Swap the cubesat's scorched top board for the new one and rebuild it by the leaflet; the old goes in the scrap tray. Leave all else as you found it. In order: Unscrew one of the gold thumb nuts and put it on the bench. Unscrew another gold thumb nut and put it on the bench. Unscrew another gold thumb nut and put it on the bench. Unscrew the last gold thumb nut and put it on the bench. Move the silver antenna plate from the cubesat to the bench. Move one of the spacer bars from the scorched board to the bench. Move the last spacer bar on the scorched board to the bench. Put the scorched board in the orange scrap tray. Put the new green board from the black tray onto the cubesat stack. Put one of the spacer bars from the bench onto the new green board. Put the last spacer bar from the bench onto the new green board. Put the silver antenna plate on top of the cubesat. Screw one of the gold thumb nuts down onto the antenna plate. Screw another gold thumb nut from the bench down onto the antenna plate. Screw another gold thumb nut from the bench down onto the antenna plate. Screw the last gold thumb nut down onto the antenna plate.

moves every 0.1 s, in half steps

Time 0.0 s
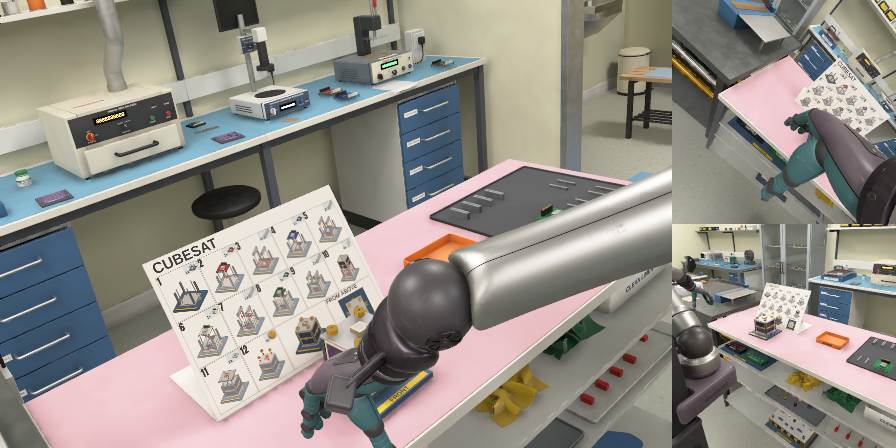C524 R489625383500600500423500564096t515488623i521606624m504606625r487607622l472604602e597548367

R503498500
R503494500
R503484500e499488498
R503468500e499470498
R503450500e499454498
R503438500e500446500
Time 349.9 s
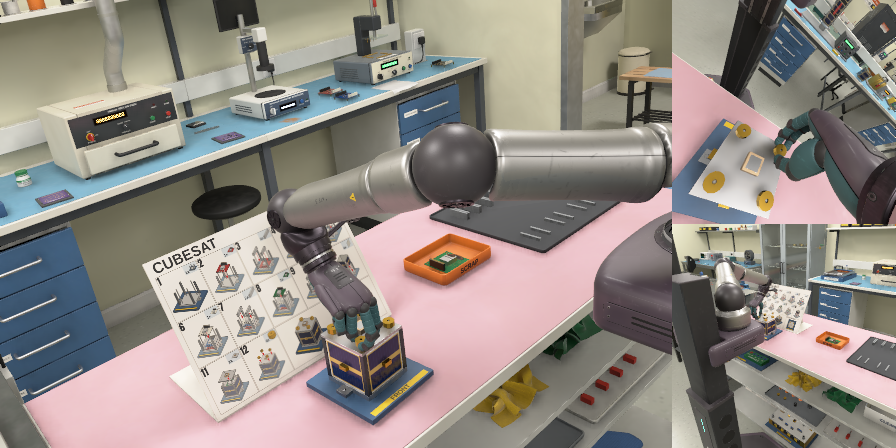C524 R491648468500600501557501418011t514533623i525560625m506559625r490540558l479540552e530564429

R504498502498644501500
R504498502498644501500t504521493r500501499l500501499
R504498499498646501500
R504498499500644500500
R504498499500644500500t502521492m499489495r500502499
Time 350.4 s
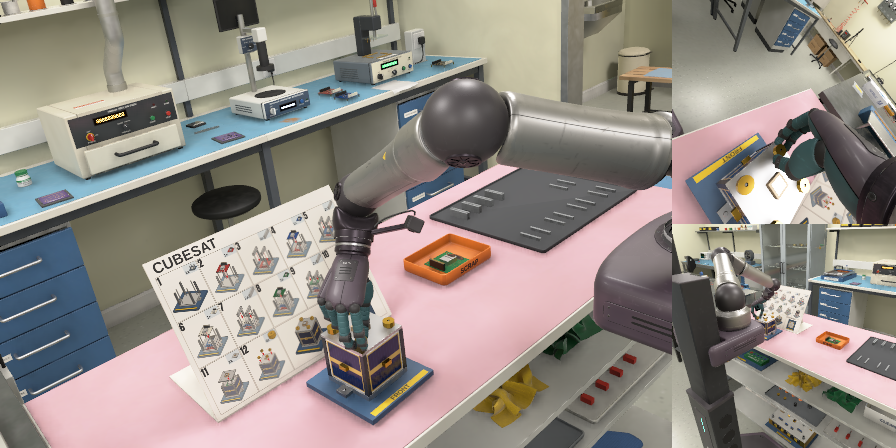C524 R491648468501600500455500411011t516533624i525560625m506558625r490541557l478541551e533552429

R504498499500642500500e536446431
R504498499501642502500
R504498499501642502500e550458403
R504498499503644500500
R504498499502640499500e560468403
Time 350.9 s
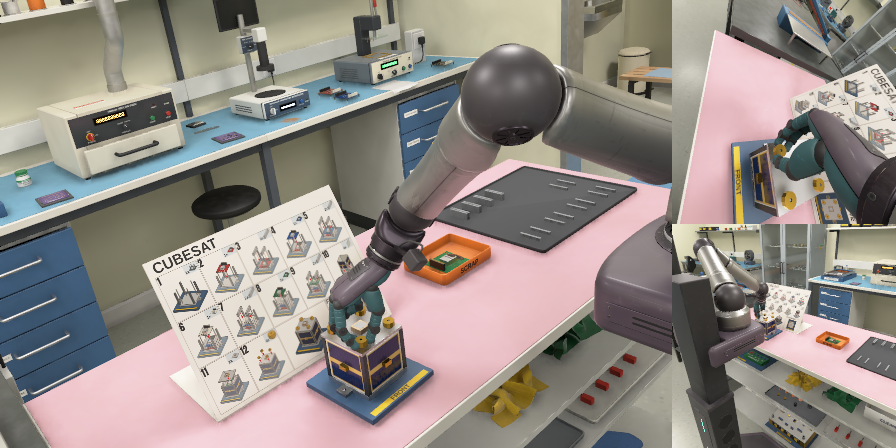C524 R492648468501600499400501496011t516533624i524559625m506558625r490543556l478541551e542541412

R504498499503620500500
R503498498503596500500
R503498498503578500500
R504500499502572499500
R502500499503570500500
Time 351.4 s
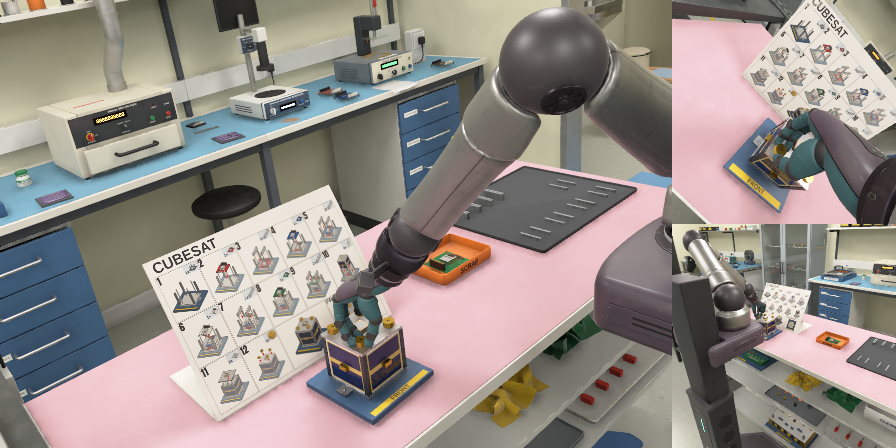C524 R492648467500600499421501561010t516534624i525560625m505558625r490543556l478541551e551532405

R502498499503570500500
R500496500503570500500
R500496500500574500500
R498498501500594500500
R500498500500616500500
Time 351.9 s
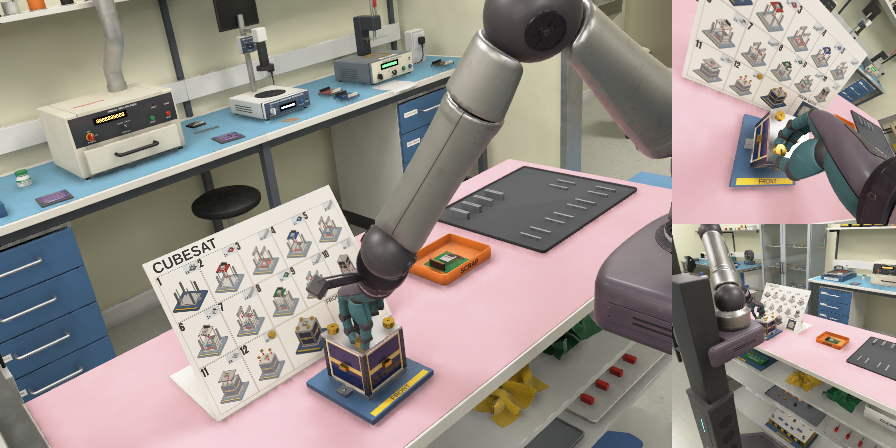C524 R492648467499600500469499595011t516533624i524559625m505558625r490543556l478541551e551523423

R500498500499634498500t500521492m500491496
R500498500499640498500
R500498500499642498500e442572536
R500498500499642498500
R500498500497642500500
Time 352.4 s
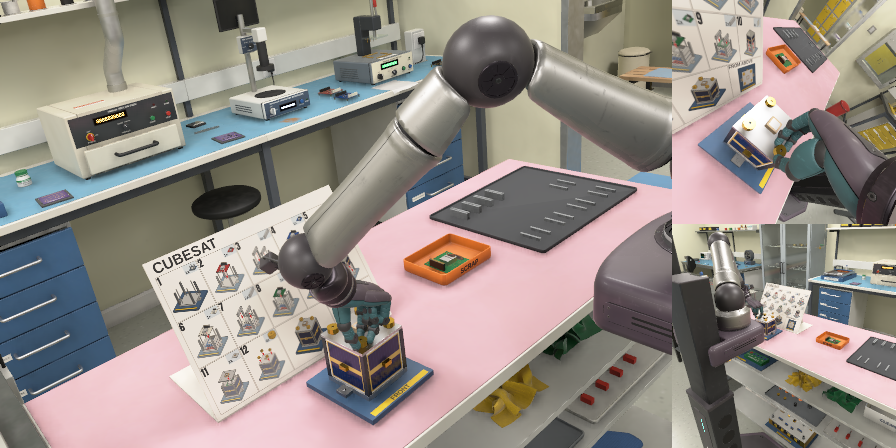C524 R491648467500600501567500574011t515533624i525559625m505558625r490543556l478541551e541535429

R501498502497634500500
R501498502499596498500
R501498502500550500500
hold
Rt500515495i498493497m500494497
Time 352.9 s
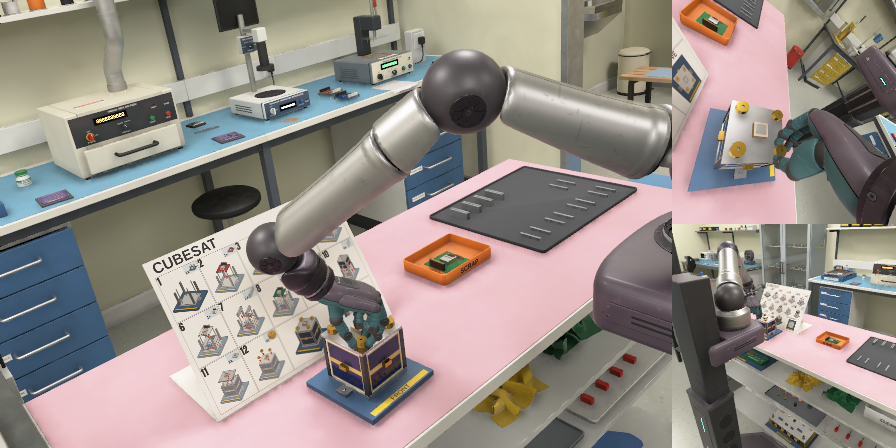C524 R491648467500600500595500530011t515533624i525559625m505558625r490543556l478541551e535545437

Rt500514495
hold
Rt500507498i499496499m500496499
R503498500500498500500t500500501i500499500m500499500
R503498500500494500500t500498500i500502500m500502500
R502498499500488500500t500496500i500504500m500504500
R502498499500476500500t500494500i500507500m500509500r500499502l500499501
R502498499500462500500t500494500i499507500m501509499r500497503l500499504
